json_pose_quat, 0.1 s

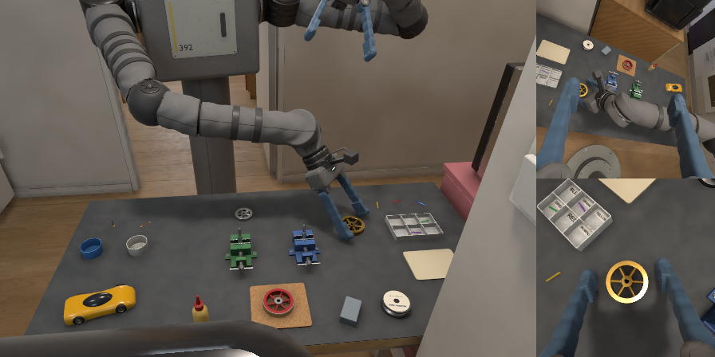R 570 269 22, 44 41 -80, 69 -72 0, 86. L 444 251 400, 68 -33 -65, -13 -93 34, 124. Camera 1188 -90 616, -80 20 -56, 24 97 -1
{"right": {"position": [0.570, 0.269, 0.022], "rotation": [0.117, -0.881, -0.353, -0.294], "gripper": 0.086}, "left": {"position": [0.444, 0.251, 0.400], "rotation": [0.186, 0.908, 0.004, 0.376], "gripper": 0.124}}

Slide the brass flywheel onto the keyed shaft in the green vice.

{"right": {"position": [0.570, 0.269, 0.021], "gripper": 0.046}}
